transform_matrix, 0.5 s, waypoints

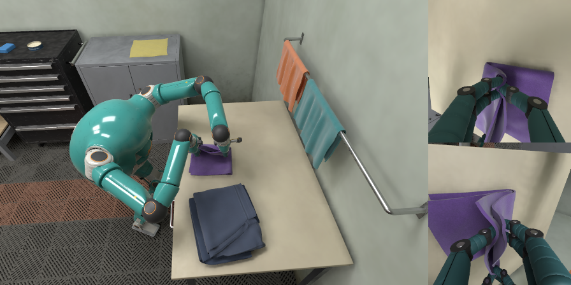R 425 69 896, 5 54 -84, -31 81 50, 0, tips 0 -11 146, 12 8 148, -12 6 148. L 555 96 898, -1 44 -90, 33 -85 -42, 0, tips 0 7 145, 12 -3 146, -12 -3 146. Base. Camera 741 -662 1802, -21 64 -74, 95 31 0
right matrix: -0.951 -0.305 0.049 0.425 -0.232 0.809 0.540 0.069 -0.205 0.502 -0.840 0.896; gripper: 0.000; thumb: 0.000 -0.011 0.146; index: 0.012 0.008 0.148; middle: -0.012 0.006 0.148
left matrix: 0.943 0.331 -0.008 0.555 0.301 -0.847 0.438 0.096 0.138 -0.416 -0.899 0.898; gripper: 0.000; thumb: 0.000 0.007 0.145; index: 0.012 -0.003 0.146; middle: -0.012 -0.003 0.146
base: 0.000 0.000 0.000

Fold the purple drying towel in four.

right matrix: -0.961 -0.275 0.032 0.442 -0.174 0.691 0.702 0.024 -0.215 0.669 -0.712 0.853; thumb: 0.000 0.016 0.131; index: 0.012 -0.014 0.137; middle: -0.012 -0.016 0.136
left matrix: 0.949 0.315 -0.024 0.573 0.274 -0.783 0.559 0.047 0.157 -0.537 -0.829 0.852; thumb: 0.000 -0.014 0.132; index: 0.012 0.014 0.137; middle: -0.012 0.013 0.138
